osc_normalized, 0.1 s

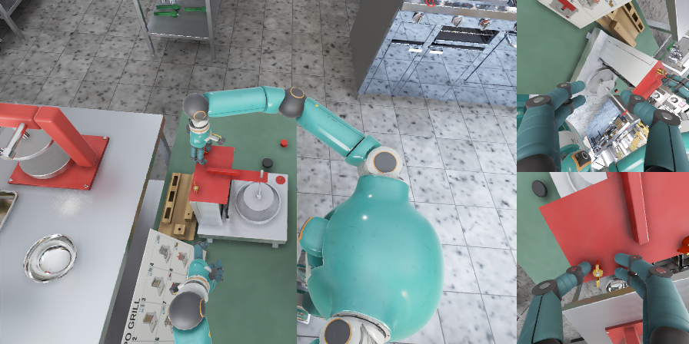R 584 -163 325, 0 2 -100, 0 100 2, 34, tips 0 -26 146, 12 25 147, -12 24 146. L 421 150 335, 14 -63 -77, 63 -54 55, 51, tips 0 34 146, 12 -33 147, -12 -33 147. Base. Camera 273 290 1174, 12 -47 -88, -94 -34 5

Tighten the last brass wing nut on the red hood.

[0.011, -0.008, -0.005, 0.011, -0.003, -0.047, 0.60, 0.000, 0.000, 0.000, 0.000, 0.000, 0.000, 0.000, 0.000, 0.000, 0.000, 0.000, 0.000, 0.000, 0.000, 0.000, 0.20, 0.000, 0.000, 0.000, 0.000, 0.000, 0.000, 0.000, 0.000, 0.000, 0.000, 0.000, 0.000]
